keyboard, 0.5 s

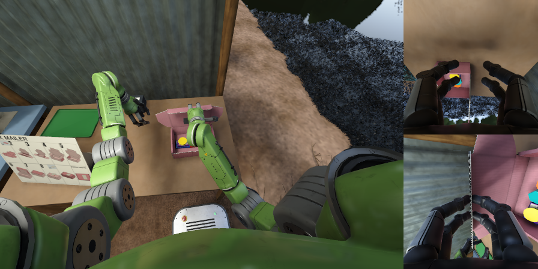R -36 535 464, -12 49 86, 6 87 -49, 0, tips 18 -6 145, 18 8 146, -18 8 146, -18 -6 146. L -312 624 483, 29 96 1, -13 3 99, 44, tips 18 30 147, 18 -30 146, -18 -30 147, -18 30 146. Base. Camera 812, 0 85 52, 100 0 0

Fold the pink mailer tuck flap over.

R> z26 thumb 0 -20 2 index 0 20 2 middle 0 20 2 ring 0 -25 1 L> x1
